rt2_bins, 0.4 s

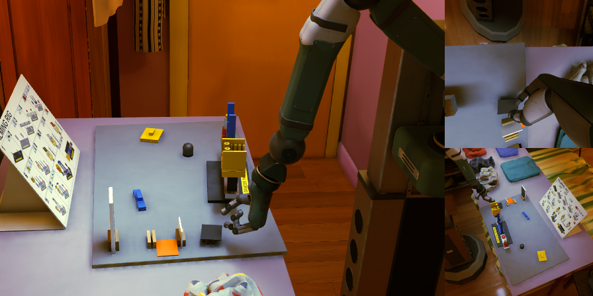R -16 -474 77, -48 -70 -53, 58 20 -79, 5, tips 15 32 124, 16 61 126, 6 44 75. Base. Camera 1186 -639 885, -88 11 -46, 10 99 4

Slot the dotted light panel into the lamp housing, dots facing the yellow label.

0 125 134 117 146 162 205 241 128 128 128 128 128 128 128 128 128 128 128 128
